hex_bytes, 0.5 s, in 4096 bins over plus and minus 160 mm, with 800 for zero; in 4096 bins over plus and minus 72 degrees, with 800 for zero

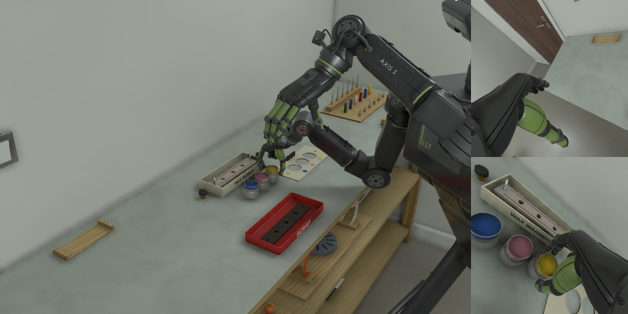R 128 840 1534, 0 100 1, -82 -1 58, 59, tips 15 10 124, 24 83 126, 6 83 126, -10 40 66, -21 39 59. L 125 434 958, 0 100 0, 95 0 33, 96, tips 15 12 123, 21 -106 124, 4 -106 125, -13 -107 122, -28 -104 102. Base. Camera 885, 0 46 89, 100 0 0

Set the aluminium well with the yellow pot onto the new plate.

7FF8018A580080080063F800800800800800800800800800800800800800800800800800800800800800000800800800800800800800800800800800800800800800800800800
